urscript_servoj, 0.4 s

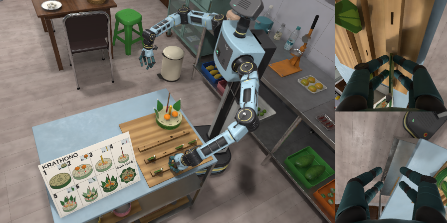R joints 70 55 -84 89 -95 72 87, 516 -262 953, 5 17 -98, -59 80 11, 36, tips 19 -26 131, 19 26 131, -19 26 131, -19 -26 131. L joints 60 74 -97 67 -50 46 79, 459 477 859, 26 -36 -89, -27 86 -43, 7, tips 19 11 131, 19 -12 131, -19 -11 131, -19 12 131. Torso joints 800. Base. Camera 749 1115 2076, -20 -63 -75, -98 18 11
servoj([1.2236, 0.9567, -1.4587, 1.5473, -1.6494, 1.2606, 1.5117]) # right
rq_move(174) # right
set_thumb([0.019, -0.026, 0.131]) # right
set_index([0.019, 0.026, 0.131]) # right
set_middle([-0.019, 0.026, 0.131]) # right
set_ring([-0.019, -0.026, 0.131]) # right
servoj([1.0436, 1.2848, -1.6847, 1.1620, -0.8649, 0.8112, 1.3734]) # left
rq_move(238) # left
set_thumb([0.019, 0.011, 0.131]) # left
set_index([0.019, -0.012, 0.131]) # left
set_middle([-0.019, -0.011, 0.131]) # left
set_ring([-0.019, 0.012, 0.131]) # left
set_torso([0.800])
set_base([0.000, 0.000, 0.0000])

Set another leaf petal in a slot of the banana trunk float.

servoj([1.2236, 0.9558, -1.4587, 1.5461, -1.6494, 1.2607, 1.5114]) # right
rq_move(173) # right
set_middle([-0.019, 0.025, 0.131]) # right
set_ring([-0.019, -0.025, 0.131]) # right
servoj([1.0443, 1.2830, -1.6848, 1.1618, -0.8662, 0.8110, 1.3755]) # left
rq_move(255) # left
set_thumb([0.019, 0.007, 0.130]) # left
set_index([0.019, -0.005, 0.129]) # left
set_middle([-0.019, -0.004, 0.130]) # left
set_ring([-0.019, 0.005, 0.129]) # left
set_base([0.000, 0.000, -0.0002])
